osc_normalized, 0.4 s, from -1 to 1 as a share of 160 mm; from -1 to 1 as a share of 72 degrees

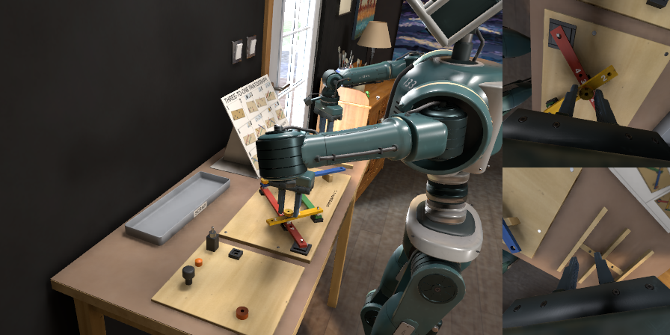R 389 -400 99, 0 0 -100, 76 -65 0, 30. L 359 119 60, 1 -1 -100, 100 1 1, 31. Base. Camera 102 1058 642, 33 -84 -43, -92 -39 4

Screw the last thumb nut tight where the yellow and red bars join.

[0.000, 0.000, 0.000, 0.000, 0.000, 0.000, 0.45, 0.000, -0.001, -0.002, 0.000, 0.003, 0.715, 0.43, 0.000, 0.000, 0.000]
